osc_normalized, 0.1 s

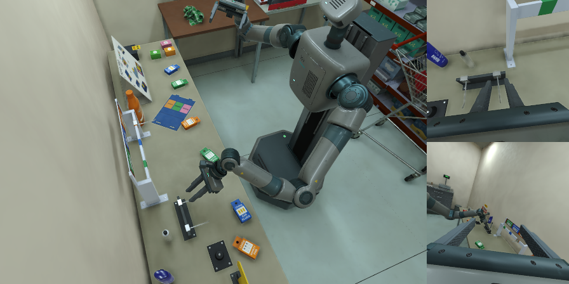R 412 -310 475, 56 83 -7, 81 -53 22, 128. L 785 268 90, 66 0 -75, 0 -100 0, 36. Base. Camera 839 711 1093, -19 -55 -81, -94 34 0

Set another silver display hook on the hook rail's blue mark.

[0.000, 0.000, 0.000, 0.000, 0.000, 0.000, -1.00, 0.000, 0.001, -0.003, 0.000, 0.000, 0.000, 0.43, 0.000, 0.000, 0.000]
